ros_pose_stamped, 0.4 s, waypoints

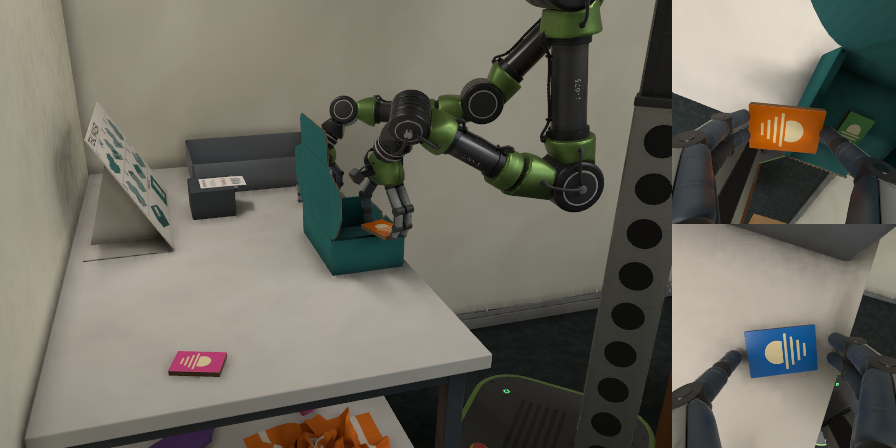R 687 10 822, 17 -18 -97, -43 -90 9, 95, tips 0 -56 145, 12 55 147, -12 55 147. L 339 346 911, -3 2 -100, 89 -45 -4, 75, tips 0 48 145, 12 -44 147, -12 -44 147. Base. Camera -126 1392 1375, 45 -81 -38, -88 -48 0
right_pose: {position: {x: 0.6869, y: 0.0101, z: 0.8215}, orientation: {x: 0.968, y: -0.217, z: 0.103, w: 0.071}}
right_gripper: {position: 0.0947}
right_thumb: {thumb_x: 0.0000, thumb_y: -0.0564, thumb_z: 0.1454}
right_index: {index_x: 0.0115, index_y: 0.0555, index_z: 0.1467}
right_middle: {middle_x: -0.0115, middle_y: 0.0552, middle_z: 0.1468}
left_pose: {position: {x: 0.3394, y: 0.3461, z: 0.9110}, orientation: {x: -0.851, y: -0.525, z: 0.007, w: 0.018}}
left_gripper: {position: 0.0750}
left_thumb: {thumb_x: 0.0000, thumb_y: 0.0478, thumb_z: 0.1451}
left_index: {index_x: 0.0115, index_y: -0.0443, index_z: 0.1466}
left_middle: {middle_x: -0.0115, middle_y: -0.0443, middle_z: 0.1467}
base: {forward: 0.0000, left: 0.0000, turn_left: 0.000}

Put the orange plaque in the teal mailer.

right_pose: {position: {x: 0.6861, y: 0.0095, z: 0.8138}, orientation: {x: 0.968, y: -0.217, z: 0.107, w: 0.074}}
right_gripper: {position: 0.0957}
right_thumb: {thumb_x: 0.0000, thumb_y: -0.0577, thumb_z: 0.1458}
right_index: {index_x: 0.0115, index_y: 0.0558, index_z: 0.1467}
right_middle: {middle_x: -0.0115, middle_y: 0.0551, middle_z: 0.1467}
left_pose: {position: {x: 0.4178, y: 0.2644, z: 0.9031}, orientation: {x: -0.915, y: -0.402, z: 0.006, w: 0.010}}
left_gripper: {position: 0.0602}
left_thumb: {thumb_x: 0.0000, thumb_y: 0.0354, thumb_z: 0.1449}
left_index: {index_x: 0.0115, index_y: -0.0344, index_z: 0.1463}
left_middle: {middle_x: -0.0115, middle_y: -0.0337, middle_z: 0.1463}
base: {forward: -0.0001, left: -0.0002, turn_left: 0.000}
